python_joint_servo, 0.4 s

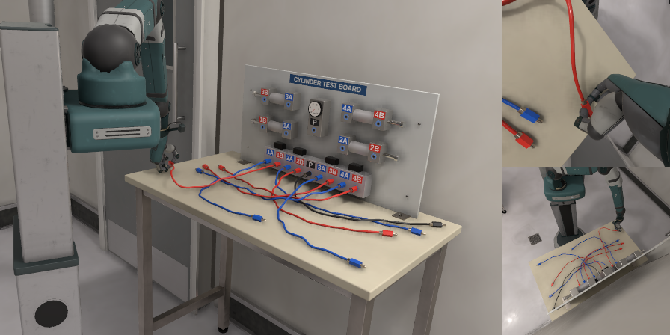R joints -65 68 86 12 -133, 344 517 874, 65 35 -67, -69 -9 -72, 2, tips 20 35 105, 18 59 108, 6 45 62. Torso joints 824. Base. Camera -115 -1030 1396, 42 85 -31, 90 -43 5
arm.servo_j([-1.127, 1.186, 1.497, 0.205, -2.319])
arm.gripper.move(0.002)
arm.move_thumb(0.020, 0.035, 0.105)
arm.move_index(0.018, 0.059, 0.108)
arm.move_middle(0.006, 0.045, 0.062)
torso.move(0.824)
base.move(0.000, 0.000, 0.000)

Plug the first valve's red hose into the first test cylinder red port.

arm.servo_j([-1.135, 1.192, 1.483, 0.231, -2.411])
arm.gripper.move(0.000)
arm.move_thumb(0.021, 0.044, 0.101)
arm.move_index(0.020, 0.049, 0.102)
arm.move_middle(0.006, 0.045, 0.063)
